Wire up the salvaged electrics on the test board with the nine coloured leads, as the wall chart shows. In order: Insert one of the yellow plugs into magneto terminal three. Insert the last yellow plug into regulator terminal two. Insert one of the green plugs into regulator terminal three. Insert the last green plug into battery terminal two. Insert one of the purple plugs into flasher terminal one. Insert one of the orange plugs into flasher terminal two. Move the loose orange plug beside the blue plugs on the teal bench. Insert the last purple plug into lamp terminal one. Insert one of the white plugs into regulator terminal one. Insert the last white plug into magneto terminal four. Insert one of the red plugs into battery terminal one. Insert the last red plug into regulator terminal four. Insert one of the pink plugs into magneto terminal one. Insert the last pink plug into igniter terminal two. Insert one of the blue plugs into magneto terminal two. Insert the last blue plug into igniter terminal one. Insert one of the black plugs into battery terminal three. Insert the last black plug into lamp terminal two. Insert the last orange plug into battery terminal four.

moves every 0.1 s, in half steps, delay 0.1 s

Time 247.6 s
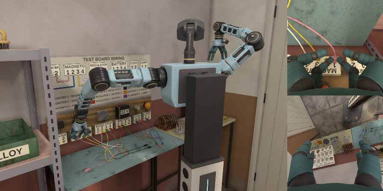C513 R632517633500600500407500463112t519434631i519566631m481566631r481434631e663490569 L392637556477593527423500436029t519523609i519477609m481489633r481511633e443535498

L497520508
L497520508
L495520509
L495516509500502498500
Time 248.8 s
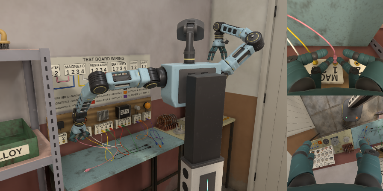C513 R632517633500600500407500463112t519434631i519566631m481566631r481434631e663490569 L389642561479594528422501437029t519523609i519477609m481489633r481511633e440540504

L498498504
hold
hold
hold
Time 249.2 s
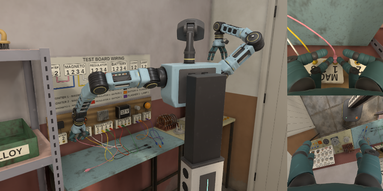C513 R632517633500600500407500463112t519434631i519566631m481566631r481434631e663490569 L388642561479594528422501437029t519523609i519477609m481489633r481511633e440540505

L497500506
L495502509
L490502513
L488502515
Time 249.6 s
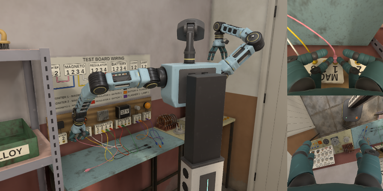C513 R632517633500600500407500463112t519434631i519566631m481566631r481434631e663490569 L388643562479594528422501437029t519523609i519477609m481489633r481511633e440541505

L488502517
L488504517
hold
L495502509
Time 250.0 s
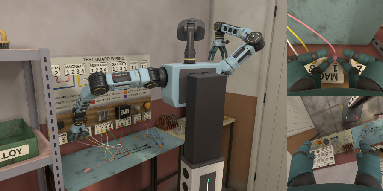C513 R632517632500600500407500463112t519434631i519566631m481566631r481434631e663490569 L387643563478594528422501437029t519523609i519477609m481489633r481511633e439542507

hold
hold
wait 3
Lm500490500r500510500
hold
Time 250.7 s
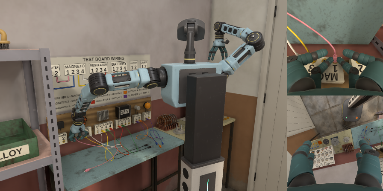C513 R632517632500600500407500463112t519434631i519566631m481566631r481434631e663490569 L387643563478594528422501437029t519523609i519477609m481489633r481511633e439542507

Lm500491499r500509499
Lm500494499r500506499
Lm500499499r500500499
Lm500501499r500498499
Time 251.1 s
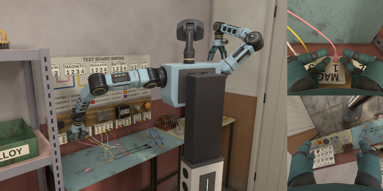C513 R631517633500600500407500463112t519434631i519566631m481566631r481434631e663490569 L386643565479594528422501437029t519523609i519477609m481480632r481521632e439542508

Lm500502500
hold
Lm500501500
hold
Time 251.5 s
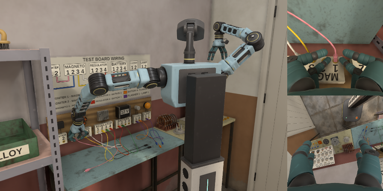C513 R632517633500600500407500463112t519434631i519566631m481566631r481434631e663490569 L386643564478594528422501437029t519523609i519477609m481481632r481519631e439542507

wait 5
L502498498
hold
hold
L507488491
L516476482
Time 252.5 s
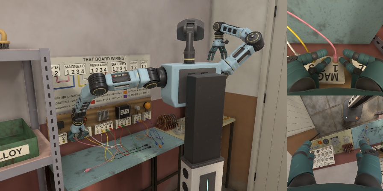C513 R632517633500600500407500463112t519434631i519566631m481566631r481434631e663490569 L386643564478594528422501437029t519523609i519477609m481482631r481519631e439542507

L531458462
L550448444
L569458418
L583474402500496500500e546440421
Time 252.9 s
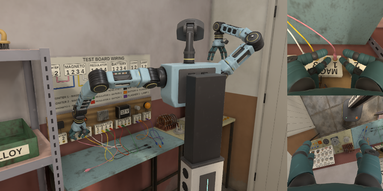C513 R631517633500600500407500463112t519434631i519566631m481566631r481434631e663490569 L391637558478594528423500437029t519523609i519477609m481482631r481519631e441537501

L590492399498476500500
L586500408498454498500
L578504425500436498500
L566504440502426498500e536490456
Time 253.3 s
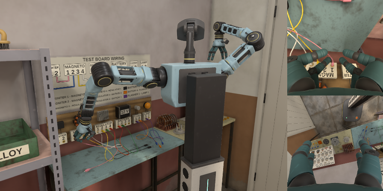C513 R632517633500600500407500463112t519434631i519566631m481566631r481434631e663490569 L405635541473594522436500423029t519523609i519477609m481482631r481519631e450527488

L555504449502422500500
L544502453500418500500
L538502456500418500500
L534502458500418500500
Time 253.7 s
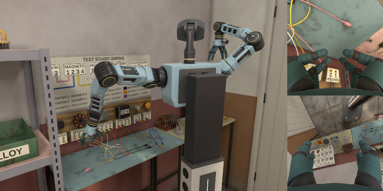C513 R632517633500600500407500463112t519434631i519566631m481566631r481434631e663490569 L413636533466594509474500403029t519523609i519477609m481482631r481519631e454528483

L529506459500418500500
L527512461500418500500e503526494
L523526465498418500500
L517540474500418500500
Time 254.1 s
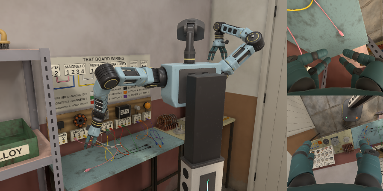C513 R632517633500600500407500463112t519434631i519566631m481566631r481434631e663490569 L417637527465594496513500401029t519523609i519477609m481482631r481519631e455529481

L510556485498418500500
L500570498498422500500
L495578505498434500500
L495578507500446502500
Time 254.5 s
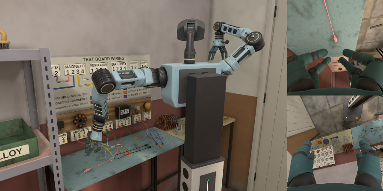C513 R632517633500600500407500463112t519434631i519566631m481566631r481434631e663490569 L418648525472594479558499418029t519523609i519477609m481482631r481519631e448537490

L497566506500466502500e456526573
L500548502e469516556
L502530500
hold
